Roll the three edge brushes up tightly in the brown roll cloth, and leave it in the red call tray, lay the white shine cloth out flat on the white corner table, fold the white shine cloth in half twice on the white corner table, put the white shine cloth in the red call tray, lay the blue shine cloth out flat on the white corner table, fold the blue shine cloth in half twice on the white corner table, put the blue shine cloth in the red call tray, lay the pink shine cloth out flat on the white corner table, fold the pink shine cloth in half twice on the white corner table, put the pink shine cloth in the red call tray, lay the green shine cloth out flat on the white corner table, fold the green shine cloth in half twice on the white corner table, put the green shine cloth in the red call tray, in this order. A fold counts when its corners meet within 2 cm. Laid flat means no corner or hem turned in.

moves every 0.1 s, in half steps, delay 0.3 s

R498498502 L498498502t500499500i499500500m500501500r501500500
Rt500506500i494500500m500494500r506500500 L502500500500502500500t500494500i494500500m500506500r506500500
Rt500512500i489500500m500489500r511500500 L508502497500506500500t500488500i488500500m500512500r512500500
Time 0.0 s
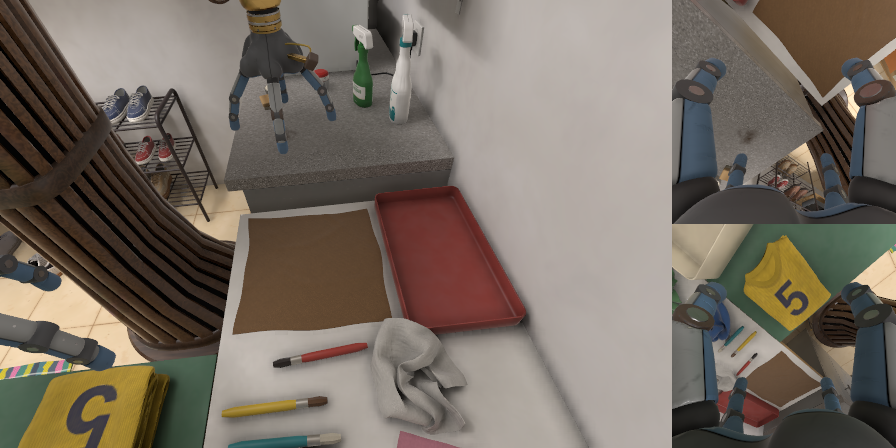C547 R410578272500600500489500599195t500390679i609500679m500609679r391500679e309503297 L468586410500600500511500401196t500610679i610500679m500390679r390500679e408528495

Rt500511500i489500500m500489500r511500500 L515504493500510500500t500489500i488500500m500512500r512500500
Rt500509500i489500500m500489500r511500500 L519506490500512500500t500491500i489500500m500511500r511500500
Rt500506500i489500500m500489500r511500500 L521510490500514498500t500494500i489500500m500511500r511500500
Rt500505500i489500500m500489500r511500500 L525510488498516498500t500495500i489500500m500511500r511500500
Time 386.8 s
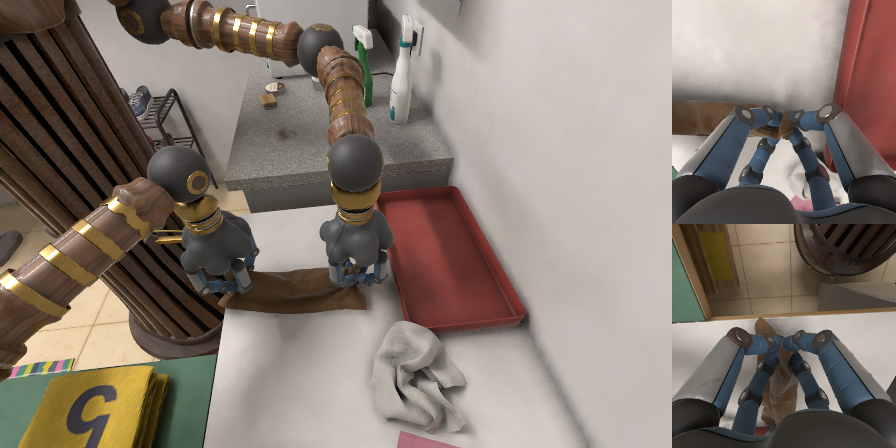C547 R444635335500600500567500574008t500485675i512499674m501513675r488497674e380572254 L507635338500600499567500574011t500516675i513502675m500486675r487501674e489561441

hold
L498496504
hold
hold
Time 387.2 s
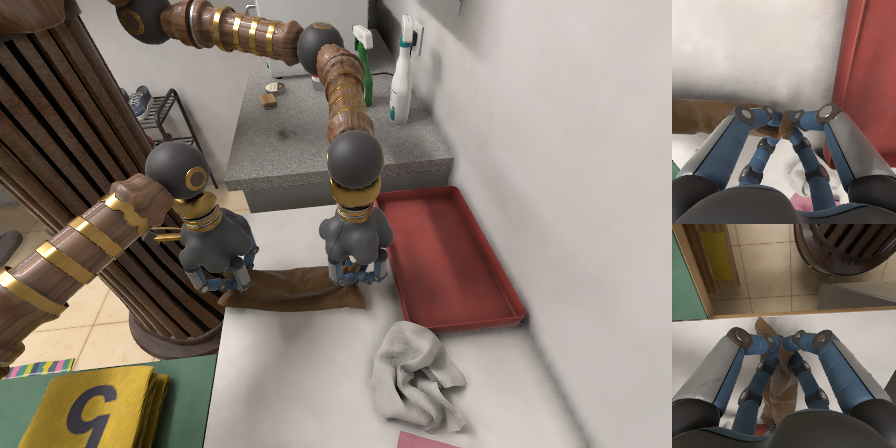C547 R444634335500600500567500574008t500485675i512499674m501513675r488497674e380572254 L507634337500600499567500574011t500516675i513502675m500486675r487501674e489560441

hold
hold
hold
hold
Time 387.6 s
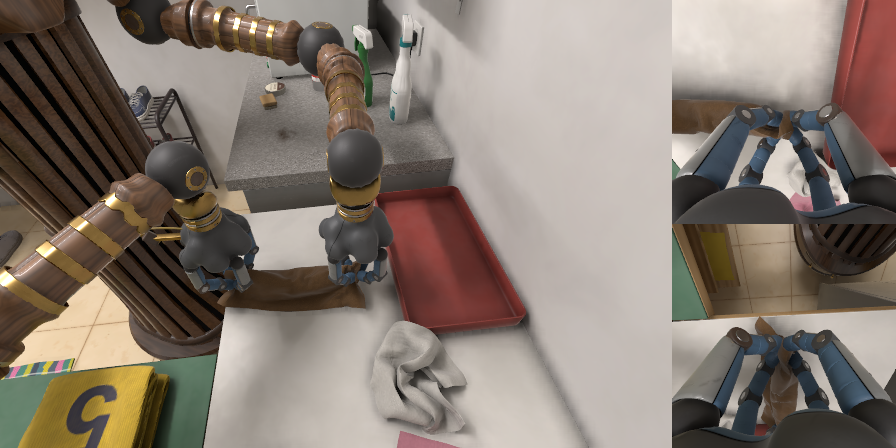C547 R444634335500600500567500574008t500485675i512499674m501513675r488497674e380572254 L507634338500600499567500574011t500516675i513502675m500486675r487501674e489560441

hold
hold
hold
hold
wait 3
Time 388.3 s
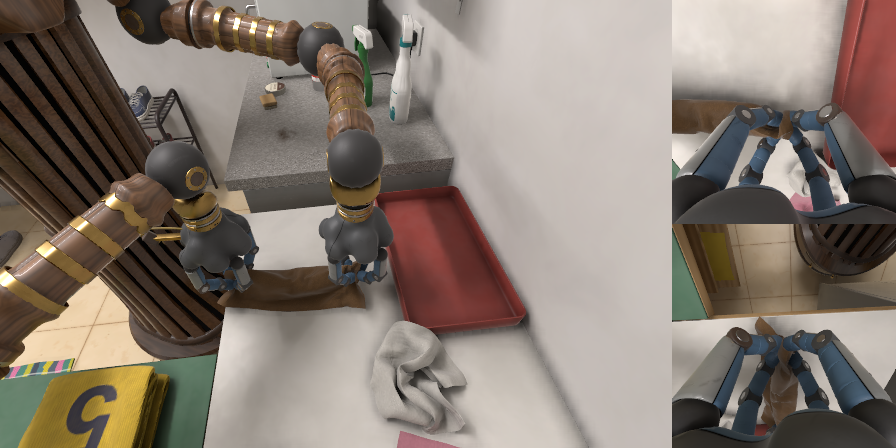C547 R444634335500600500567500574008t500485675i512499674m501513675r488497674e380572254 L507634338500600499567500574011t500516675i513502675m500486675r487501674e489560441

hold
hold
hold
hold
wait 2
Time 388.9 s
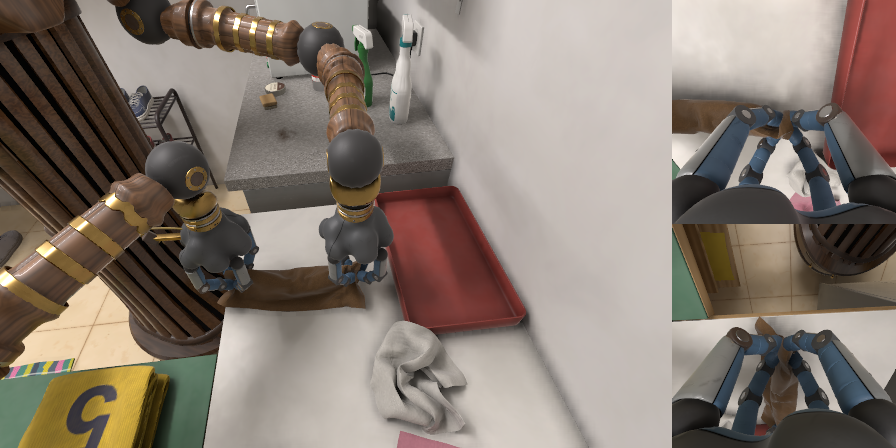C547 R444634335500600500567500574008t500485675i512499674m501513675r488497674e380572254 L507634338500600499567500574011t500516675i513502675m500486675r487501674e489560441

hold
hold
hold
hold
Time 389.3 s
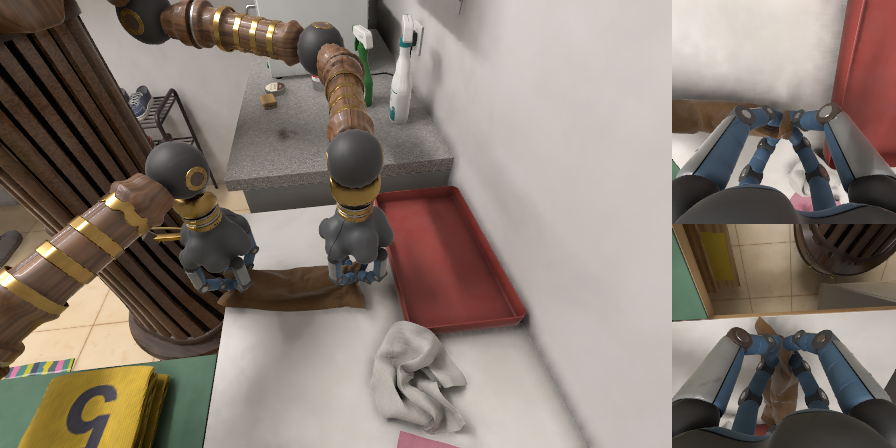C547 R444634335500600500567500574008t500485675i512499674m501513675r488497674e380572254 L507634338500600499567500574011t500516675i513502675m500486675r487501674e489560441

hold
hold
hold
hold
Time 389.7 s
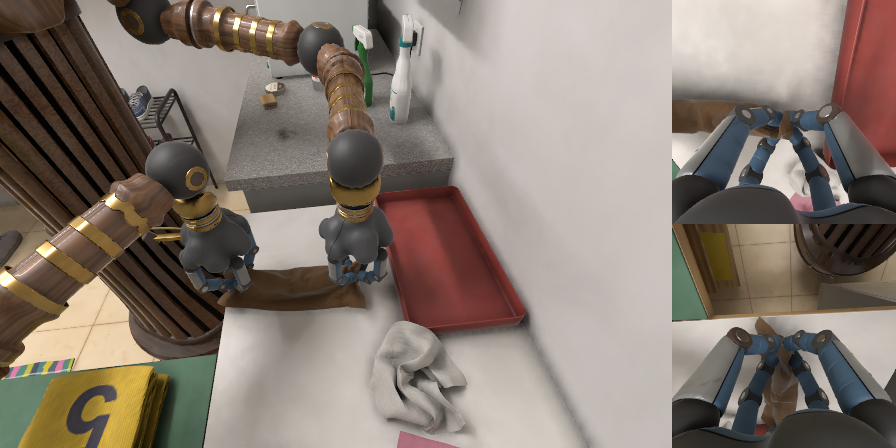C547 R444634335500600500567500574008t500485675i512499674m501513675r488497674e380572254 L507634338500600499567500574011t500516675i513502675m500486675r487501674e489560441

Rm499479487
hold
hold
hold
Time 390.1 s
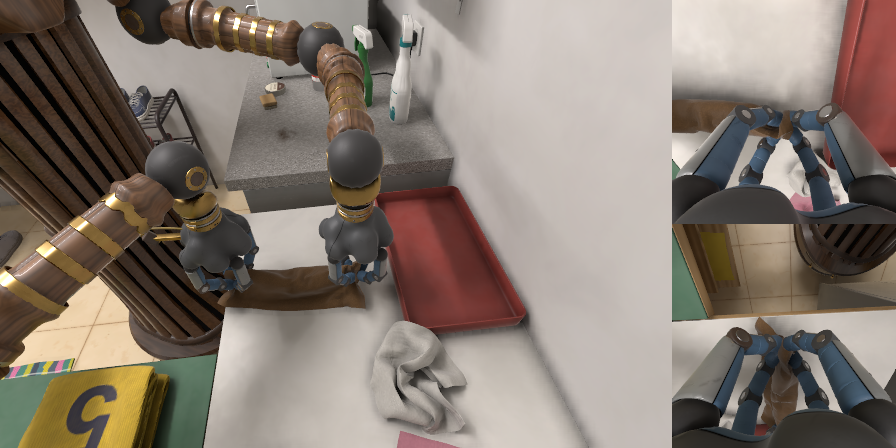C547 R444634335500600500567500574008t500485675i512499674m501512675r488496674e380572254 L507634338500600499567500574011t500516675i513502675m500486675r487501674e489560441

hold
hold
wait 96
R502496500500498500500 L501496508500498500500
R506494498500494500500 L505494514500494500500e502492502
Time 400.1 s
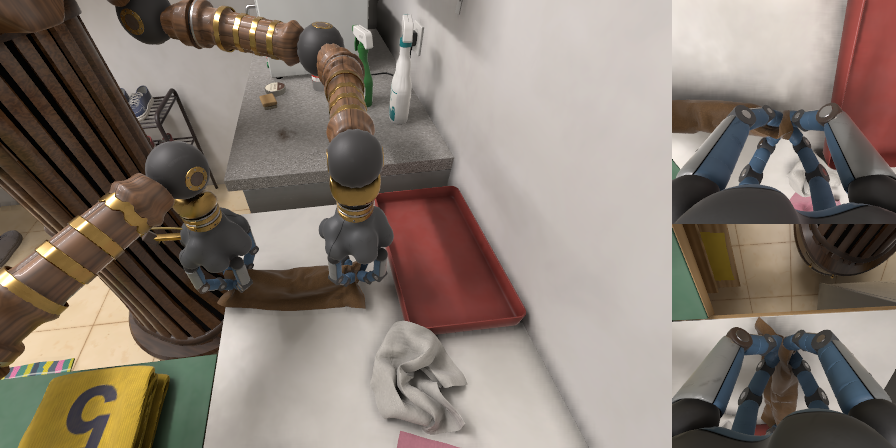C547 R444634335500600500567500574008t500485675i512499674m501512675r488496674e380572254 L507634338500600499567500574011t500516675i513502675m500486675r487501674e489560441

R508492497500490500500 L507492517500490500500
R508490495500488500500 L506490520500488500500
R511488493500486500500 L506490524500486500500
R513488493500486498500 L508488525500486500500
R515488493500484498500 L510488527500484500500
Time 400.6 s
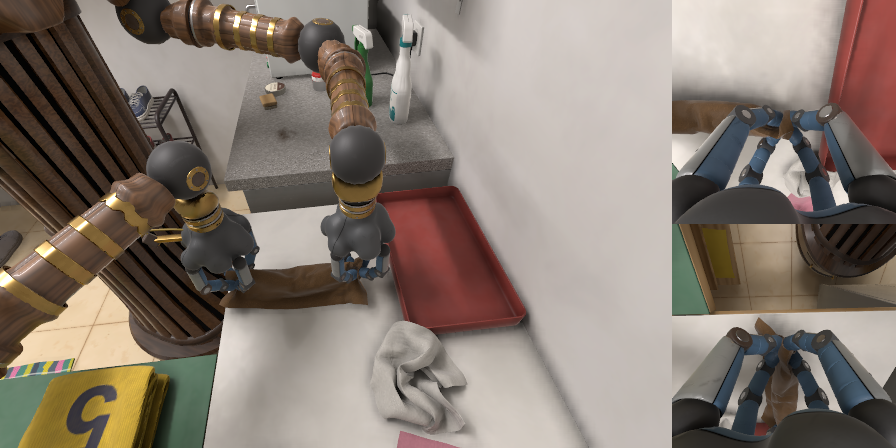C547 R445633334500600500563500578008t500485675i512499674m501513675r488496674e380570254 L508633340500600500563500578011t500516675i513502675m500486675r487501674e490559444

R517488491500482500500 L510488529500482500500
R519488490500482500500 L508488529500482500500
R519488490498482500500 L509488531500482500500
R521488490498480500500 L509488531500480502500t500488493
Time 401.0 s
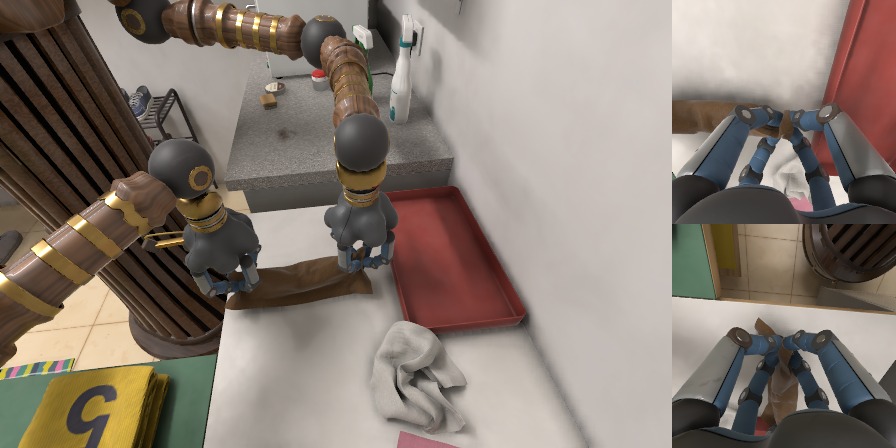C547 R449631332500600500553500585008t500485675i512499674m501513675r488496674e381568253 L510631346501600500553500585011t500516675i513502675m500486675r487501674e491559450

R523488490500480498500 L509488531500480502500e504494522
R525490490500480498500 L509488533500480500500
R525490490500480500500 L507488532500478500500i480498487
R527490492500478500500m499479486e518482505 L507490534500478500500r519499488
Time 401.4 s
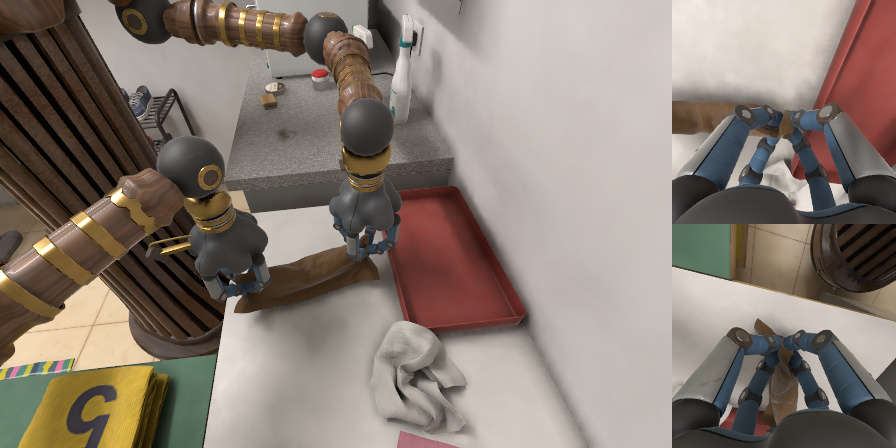C547 R454628329500600500540500592008t500485675i512499674m501513675r488496674e383565254 L512628352500600500540500592010t500516675i513502675m500486675r487501674e492558456

R531492491500476498500 L507492534500478500500
R535492489498474498500 L507492536500474500500
R541490489498474500500 L505492538500472500500
R545490490500472500500 L505492540500472500500
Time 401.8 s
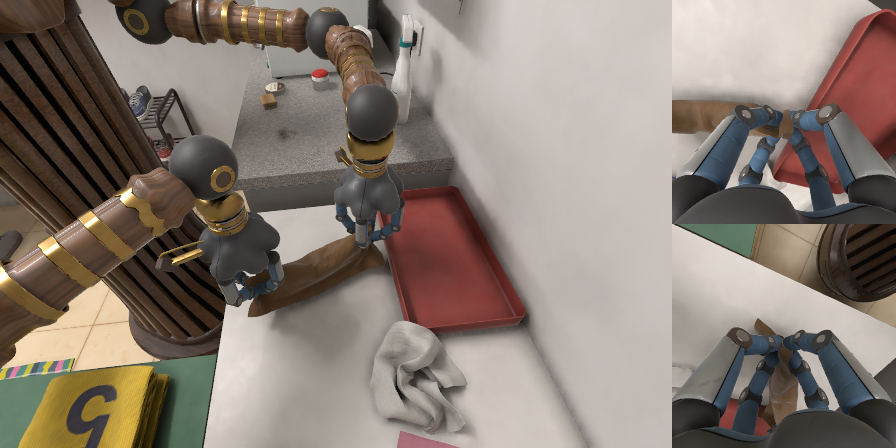C547 R460627327500600500524500597008t500485675i512499674m501513675r489496674e386562254 L514626359501600500524500597010t500516675i513502675m500486675r487501674e493558462

R549492490500470498500 L505492542500470502500e501498532
R553492490500468498500 L503492540500468502500m499521487
R556492494500468498500t500512493 L503492538502468500500
R558492495498468498500 L503494538502468500500
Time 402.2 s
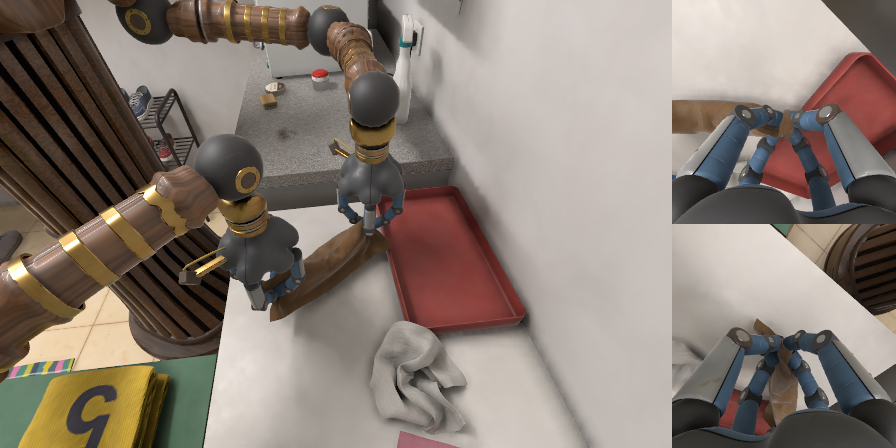C547 R470625324499600500502500600008t500485675i512499674m501513675r489495674e392560256 L516625367501600500503500600010t500515675i513502675m501486675r488501674e493558470

R560492495498468498500e546484524 L503492536500468500500
R560492497500470498500r519505488e544484525 L503494534500470500500
R560494499500470498500 L502494530500470500500
R560494501500472498500 L504494526500472500500
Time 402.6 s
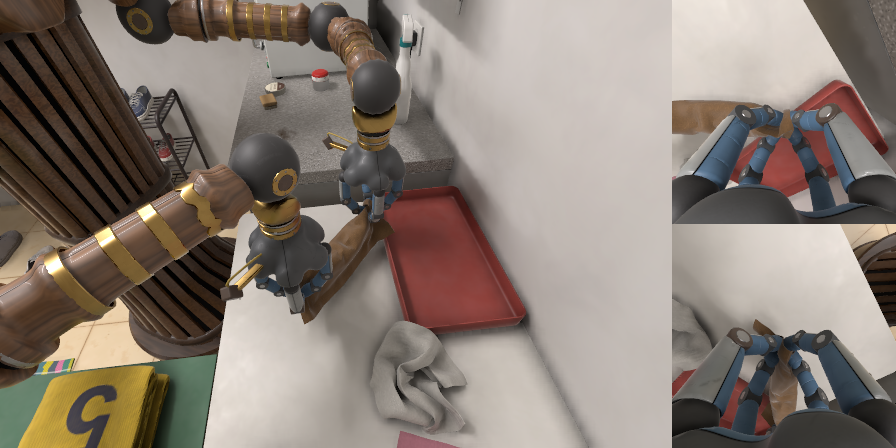C547 R483624322500600500477500597008t500485675i512499674m501513675r489495674e400557261 L517624375501600500477500597010t500515675i513502675m501486675r488501674e493558477

R558494503500474498500 L504494522500474502500
R556496504498476498500 L508496519500476502500e499498510
R555498506498478498500 L509498517500478500500
R553498506500480498500 L509498515500480498500
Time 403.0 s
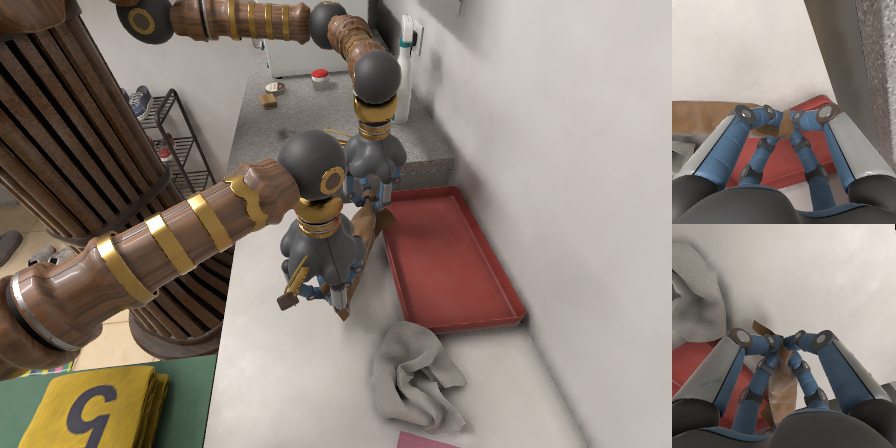C547 R497623322499600501456499590008t500485675i512499674m501513675r489495674e409555267 L518623381501600500456500590010t500515675i513502675m501486675r488501674e492559482

R551498506500482498500 L511498515500482500500
R553498506500482496500e539492535 L513498513500482500500
R555498508500482496500 L515498513500482500500
R555498508498484498500 L517498511500482500500t500488493
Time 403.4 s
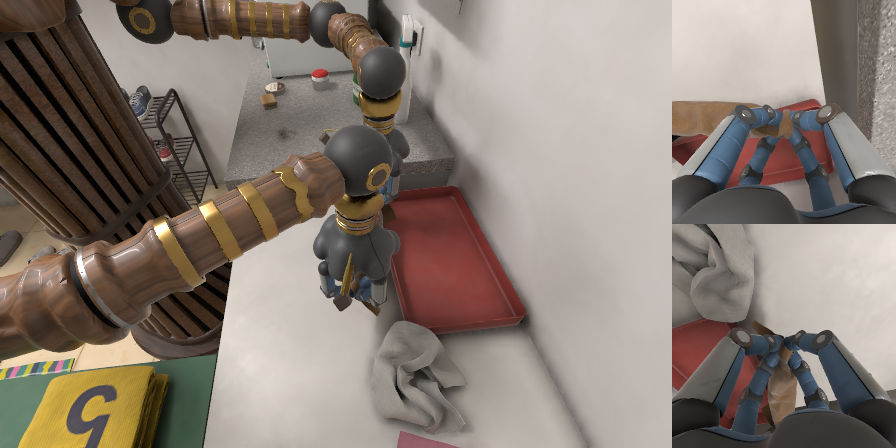C547 R509623322499600500442499581008t500485675i512499674m500513675r489495674e418554274 L520623384501600500442500582010t500515675i513502675m501486675r488501674e492559485

R553500508498484498500 L517500511500482498500
R551498508500484498500 L517500511500484498500
R549498508500486498500 L519500509500486500500r519499488
R547500508498488498500 L519500507500488500500
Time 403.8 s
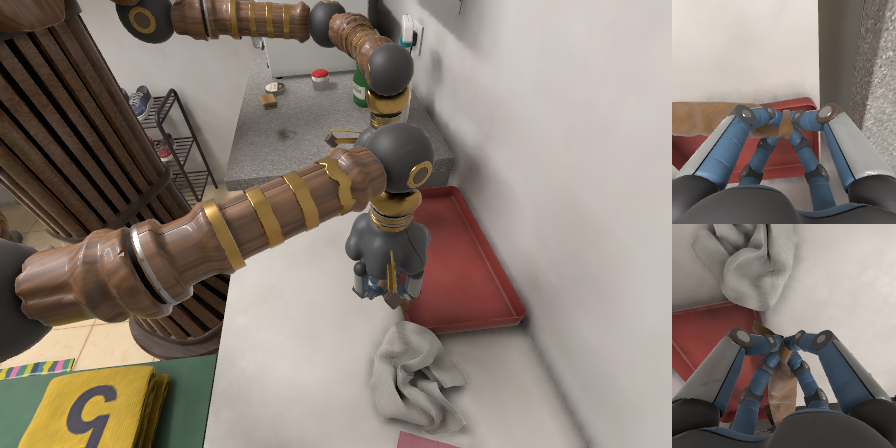C547 R522623324499600500431499573008t500485675i512500674m500513675r489495674e427553283 L524623387500600500431500573010t500515675i513502675m501486675r488501674e492560486

R541500507498490498500 L518500505500490500500
R535500505500494498500 L520500504500492498500
R530500504500496496500 L520502504
R524504504 L520504502
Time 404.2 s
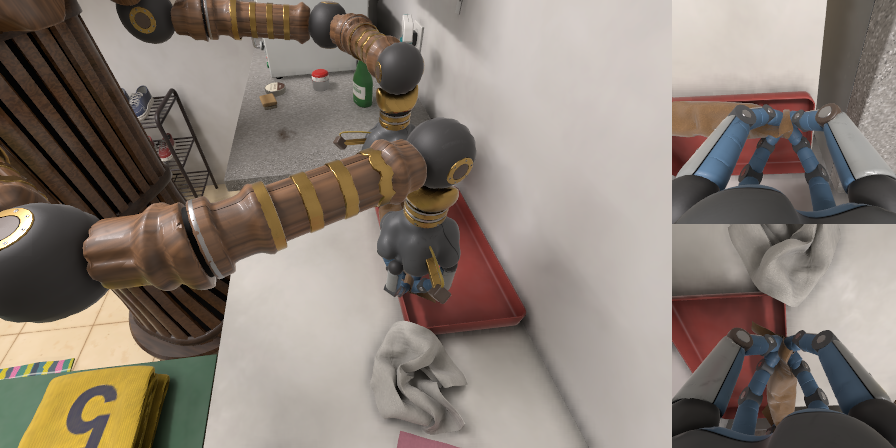C547 R533624326499600500424499565008t500485675i512500674m500513675r489495674e435553293 L529623388500600501424500565010t500515675i513502675m501486675r488501674e492560486

R520506502e521498534 L520506502e503498488
R518508503 L518508503e503498486
R516510503 L518510503e501504488
R514514503500500498500 L516512501500500498500
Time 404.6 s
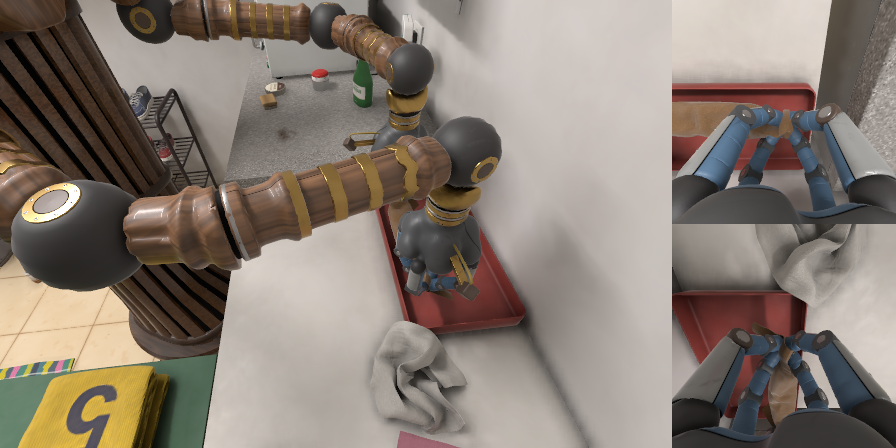C547 R540625327500600500422500563008t500485675i512500674m500513675r489495674e439552299 L534625389501600501422500563010t500515675i513502675m501486675r488501674e492560485

R514516501500500496500 L514514501500500496500
R514514501 L514514501
R514512503500500496500 L514512503500500496500
R514510503 L514510503
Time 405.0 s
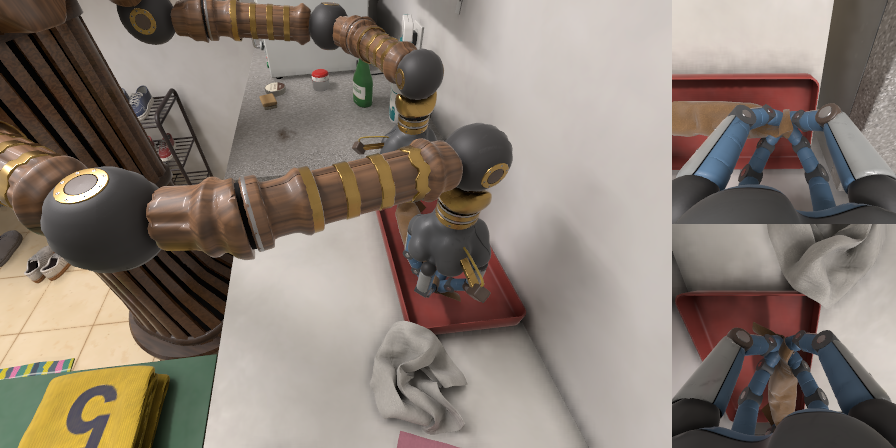C547 R544628327501600500422500563008t500485675i512500674m500513675r489495674e441554303 L538628389501600501422500563010t500515675i513502675m501486675r488501674e492561484

R512508501500500496500 L514508503500500496500
R514504503500500494500 L516506501500498494500
R516502501502500494500 L516504501502498494500
R518502501501500492500 L516502501502500494500
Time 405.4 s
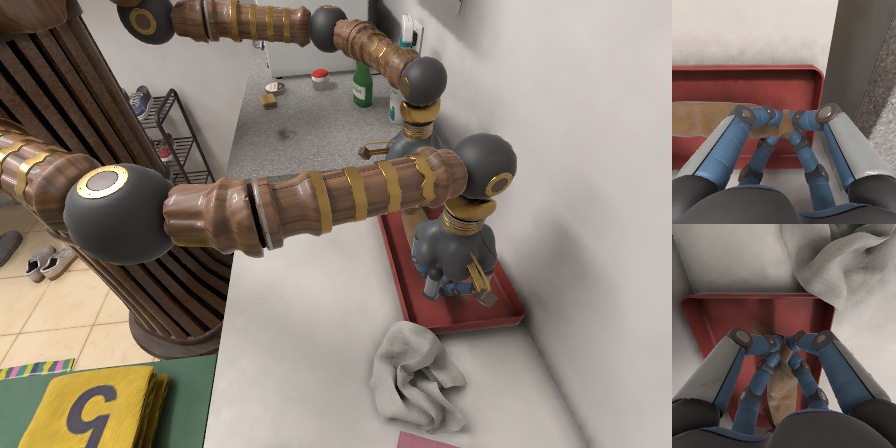C547 R548631327503600500422502563008t500485675i512500674m500513675r489495674e443555307 L542631390503600501423502563010t500515675i513502675m501486675r488501674e492562483

R518502503499500490500 L518502503501500492500
R516502503499500490500 L518502503501500490500
R514500503501500492500 L514500501499500490500
R510500501501500492500 L512498501499500492500
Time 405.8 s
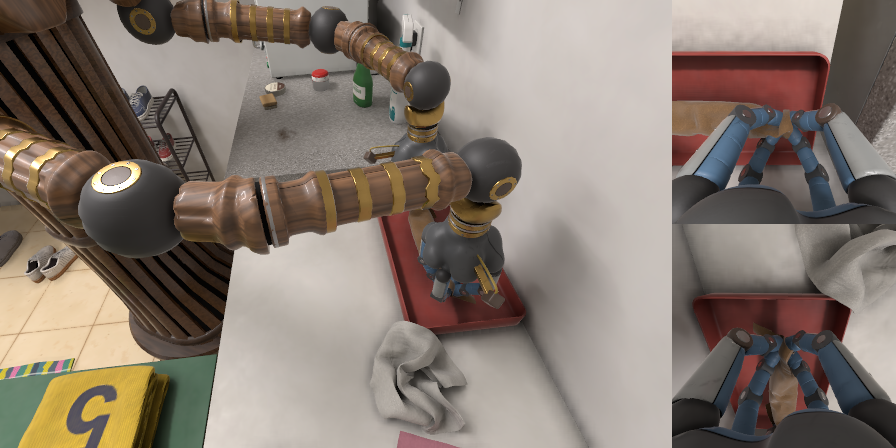C547 R553632328507600501422505563008t500485675i512500674m500513675r489495674e444556309 L546632390508600501422505563010t500515675i513502675m501486675r488501674e492562482

R506500502 L508500501500500494500e502494494
R500498500500500496500 Le502492494
hold
L498496500
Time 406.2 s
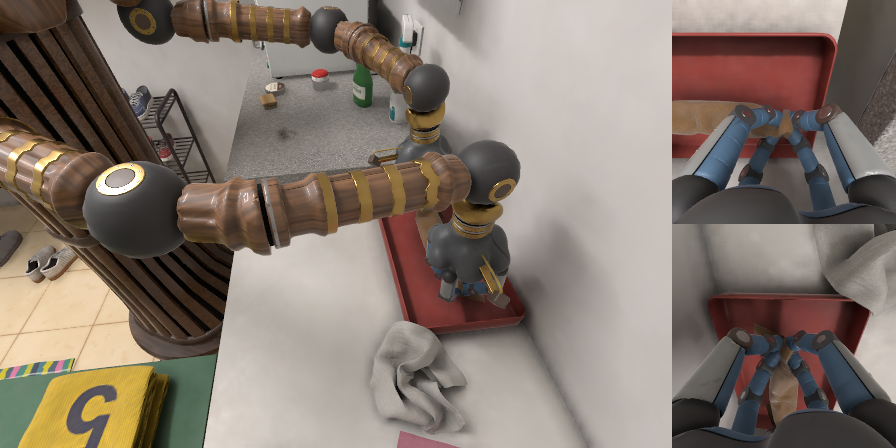C547 R557633328513599501423509563008t500485675i512500674m500513675r489495674e444557309 L550633391514599502423510563010t500515675i513502675m501486675r488501674e492561483

Ri480500487 L498496500
hold
hold
R496498498 L496498498
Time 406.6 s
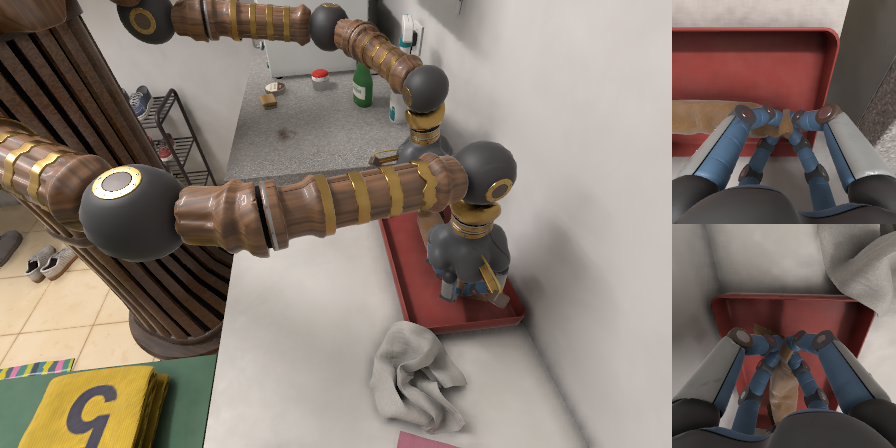C547 R557633328514599501423510563008t500485675i512500674m500513675r489495674e443557309 L551633391515599501423510563010t500515675i513502675m501486675r488501674e492560483

hold
R494496498
hold
hold
hold
